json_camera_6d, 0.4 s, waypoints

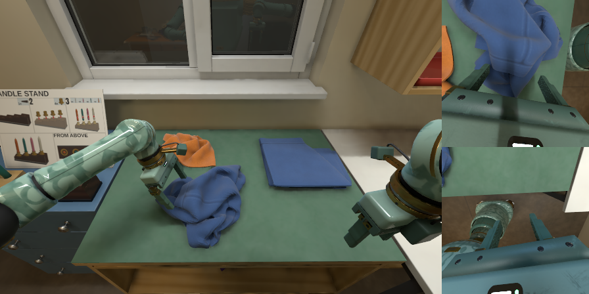R 272 164 352, 0 75 66, 98 -13 14, 59. L -135 129 580, 33 75 57, -18 64 -74, 103. Base. Head 0 41. Camera 1328, 0 -75 -66
{"right": {"position": [0.272, 0.164, 0.352], "rotation": [-0.187, -0.652, 0.735, 0.982, -0.126, 0.139], "gripper": 0.059}, "left": {"position": [-0.135, 0.129, 0.580], "rotation": [0.925, -0.144, -0.351, -0.183, 0.643, -0.744], "gripper": 0.103}, "base": [0.000, 0.000, 0.000], "head": [0.000, 0.722]}

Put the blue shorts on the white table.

{"right": {"position": [0.272, 0.164, 0.352], "rotation": [-0.187, -0.652, 0.735, 0.982, -0.126, 0.139], "gripper": 0.059}, "left": {"position": [-0.123, 0.158, 0.604], "rotation": [0.925, -0.149, -0.350, -0.178, 0.644, -0.744], "gripper": 0.103}, "base": [0.000, 0.000, 0.000], "head": [-0.003, 0.724]}
